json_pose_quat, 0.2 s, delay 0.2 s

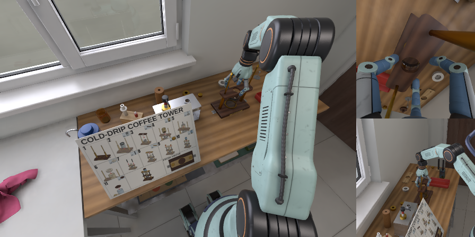R 481 -344 141, 0 0 -100, 100 0 0, 69, tips 0 -48 147, 33 21 146, -35 21 147. Base. Camera 41 181 713, 53 -23 -81, -40 -92 0
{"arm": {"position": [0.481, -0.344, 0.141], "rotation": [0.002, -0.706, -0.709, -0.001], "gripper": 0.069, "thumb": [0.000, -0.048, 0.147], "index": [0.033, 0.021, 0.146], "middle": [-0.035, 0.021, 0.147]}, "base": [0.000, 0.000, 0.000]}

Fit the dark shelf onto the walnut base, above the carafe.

{"arm": {"position": [0.480, -0.344, 0.131], "rotation": [0.001, -0.706, -0.708, -0.001], "gripper": 0.054, "thumb": [0.000, -0.035, 0.145], "index": [0.033, 0.012, 0.145], "middle": [-0.034, 0.013, 0.145]}}
